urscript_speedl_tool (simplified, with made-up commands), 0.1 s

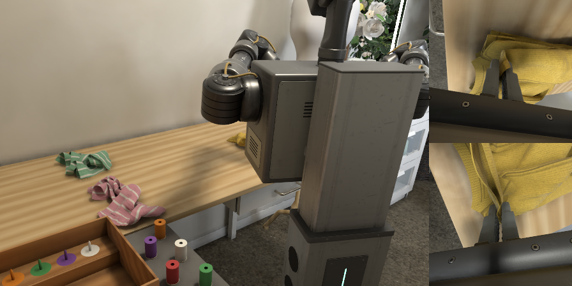R 390 550 1355, -39 91 18, -56 -38 74, 6. L 293 551 1276, -6 91 42, -62 -36 69, 7. Base. Camera 1392, 1 39 92, 100 -4 0

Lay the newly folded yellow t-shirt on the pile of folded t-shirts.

right: speedl(in_tool([0.002, -0.015, -0.004, 0.00, 0.00, 0.00]), a=5)
right: rq_move(172)
left: speedl(in_tool([0.001, -0.015, -0.004, 0.00, 0.00, 0.00]), a=5)
left: rq_move(233)
set_base([0.000, 0.000, 0.00])
